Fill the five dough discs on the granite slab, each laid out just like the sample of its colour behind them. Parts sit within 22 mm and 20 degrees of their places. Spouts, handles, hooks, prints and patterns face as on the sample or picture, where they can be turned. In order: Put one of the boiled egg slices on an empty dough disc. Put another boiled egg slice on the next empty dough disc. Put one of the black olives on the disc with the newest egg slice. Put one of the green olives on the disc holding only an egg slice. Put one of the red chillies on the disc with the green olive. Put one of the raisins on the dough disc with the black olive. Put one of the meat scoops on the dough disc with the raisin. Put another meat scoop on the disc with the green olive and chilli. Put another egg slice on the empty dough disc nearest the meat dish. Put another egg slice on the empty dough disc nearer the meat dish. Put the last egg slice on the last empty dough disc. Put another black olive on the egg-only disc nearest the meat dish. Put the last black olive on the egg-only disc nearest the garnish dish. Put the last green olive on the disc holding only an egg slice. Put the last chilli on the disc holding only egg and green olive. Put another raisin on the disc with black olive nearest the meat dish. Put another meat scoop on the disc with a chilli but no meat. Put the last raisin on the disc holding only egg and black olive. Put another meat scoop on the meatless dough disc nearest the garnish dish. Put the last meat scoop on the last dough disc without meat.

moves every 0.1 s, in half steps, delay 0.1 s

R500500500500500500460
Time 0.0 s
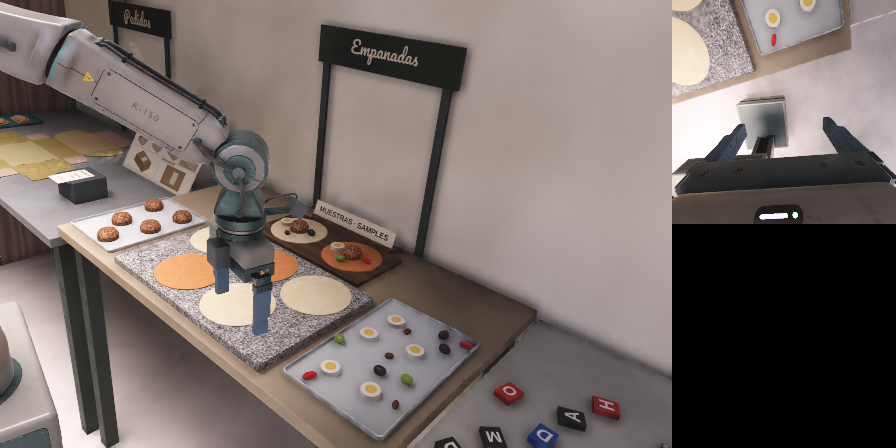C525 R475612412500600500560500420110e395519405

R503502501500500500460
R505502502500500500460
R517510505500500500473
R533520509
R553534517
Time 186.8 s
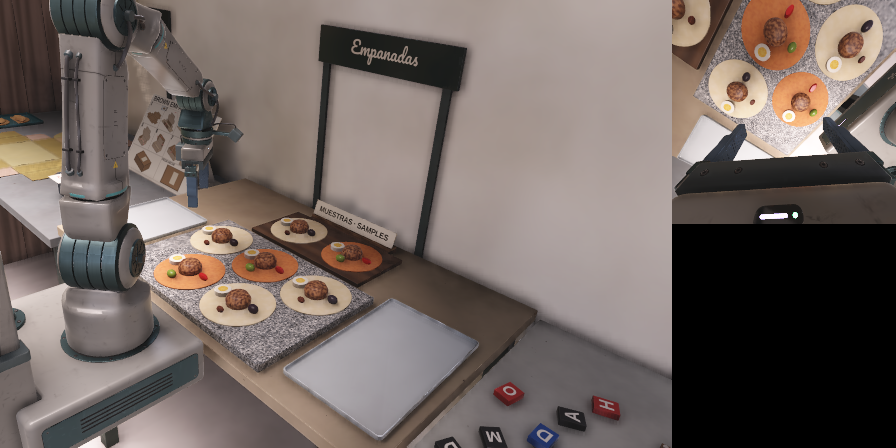C525 R432617528500600500503500400110e415516454

done
